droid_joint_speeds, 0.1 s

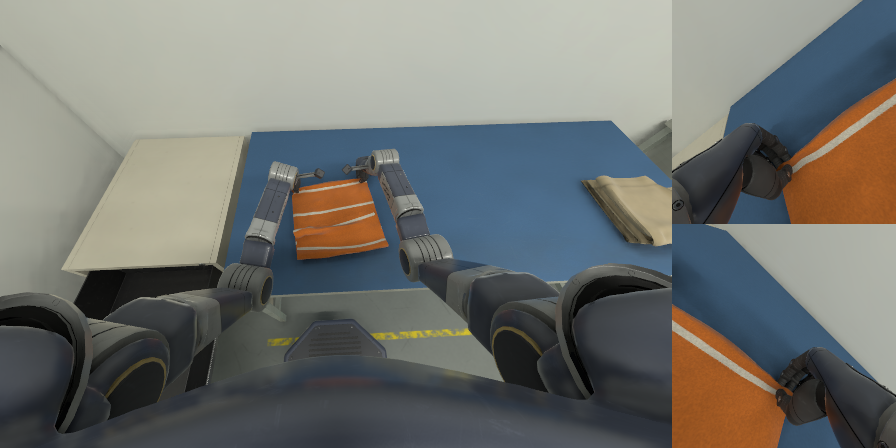R joints -3 42 -6 42 6 -47 -4, 677 -131 225, 0 0 -100, 99 17 0, 1, tips 16 44 120, 20 59 124, 4 61 124, -12 59 122, -28 61 109. L joints -12 34 0 55 -14 -54 23, 639 118 226, 0 0 -100, -99 -12 0, 1, tips 17 -45 120, 21 -60 125, 4 -60 124, -12 -58 122, -28 -60 109. Torso joints 648. Base. Head -3 60. Camera 101 -3 904, 49 -3 -87, -5 -100 0

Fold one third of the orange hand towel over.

[0.00, -0.02, 0.00, 0.01, 0.00, 0.01, 0.00, 1.00, 0.000, 0.038, -0.029, 0.000, -0.031, -0.009, 0.008, -0.014, 0.000, 0.000, 0.000, 0.000, 0.000, 0.000, 0.000, 0.00, -0.03, 0.00, 0.03, 0.00, -0.01, 0.00, 1.00, 0.010, -0.049, -0.028, 0.005, 0.023, -0.015, -0.009, 0.015, -0.006, 0.000, 0.000, 0.000, 0.000, 0.000, 0.000, 0.000, 0.000, 0.000, 0.00, 0.00, 0.00]
